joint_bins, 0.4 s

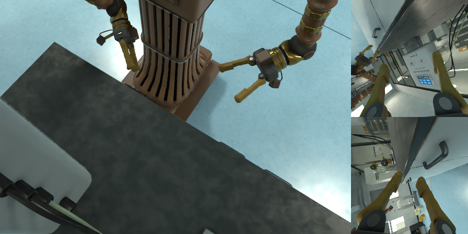R joints 94 8 39 124 153 -68 59, 382 74 402, 60 74 -31, -45 0 -89, 34. L joints 156 33 -56 131 80 -75 -4, 337 395 547, 76 -55 -36, 63 75 20, 100. Torso joints 354. Camera 769 454 1271, -33 -17 -93, -54 84 4

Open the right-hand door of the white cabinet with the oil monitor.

128 128 128 128 128 128 128 88 128 128 128 128 128 128 128 255 100
